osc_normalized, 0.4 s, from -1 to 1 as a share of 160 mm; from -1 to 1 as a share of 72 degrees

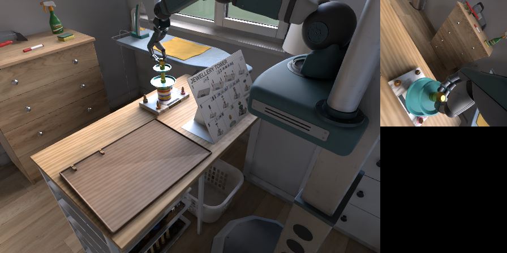R 771 -46 1058, -27 -22 -94, 91 26 -33, 19, tips 14 30 123, 24 64 126, 6 64 125. Base. Camera -139 668 1534, 56 -56 -61, -71 -71 0

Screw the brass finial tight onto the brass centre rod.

[-0.002, -0.010, 0.005, 0.220, -0.013, -0.653, 0.92, 0.000, 0.000, 0.000, 0.000, 0.000, 0.000, 0.000, 0.000, 0.000, 0.000, 0.000, -0.001]
